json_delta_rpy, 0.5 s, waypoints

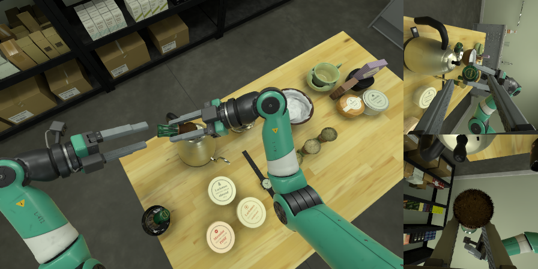R 457 -46 260, 32 84 -44, -94 34 -4, 34. L 464 32 291, 7 -91 -41, 22 -39 89, 58. Base. Head -26 69. Camera 250 -24 736, 33 -16 -93, -44 -90 0

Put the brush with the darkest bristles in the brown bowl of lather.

{"right": {"position": {"x": 1.0, "y": -0.2, "z": 0.0}, "grip": 0.22}, "left": {"position": {"x": 3.1, "y": -47.8, "z": -22.8}, "rotation": {"roll": -0.2, "pitch": 0.7, "yaw": 0.0}}, "head": {"pan": 0.1, "tilt": 0.0}}
